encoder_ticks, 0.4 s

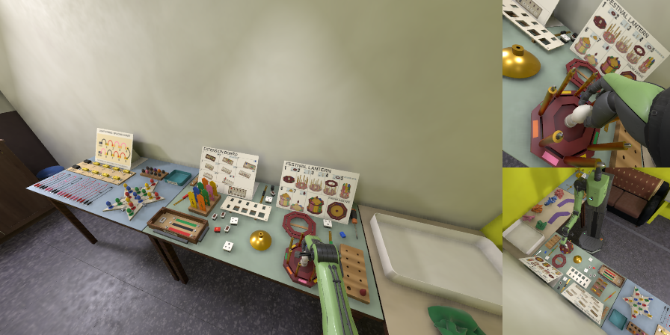R joints 9 5 91 -63 8, 544 -196 875, 0 0 -100, 99 -12 0, 8, tips 1 30 124, 28 62 126, 7 45 69, -10 42 62. Torso joints 837. Base. Camera 138 9 1609, 81 8 -58, 10 -99 0
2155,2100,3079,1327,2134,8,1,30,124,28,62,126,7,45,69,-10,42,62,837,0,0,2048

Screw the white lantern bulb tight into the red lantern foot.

2154,2100,3078,1327,2135,0,19,45,118,19,48,120,7,45,69,-10,42,62,837,0,0,2048
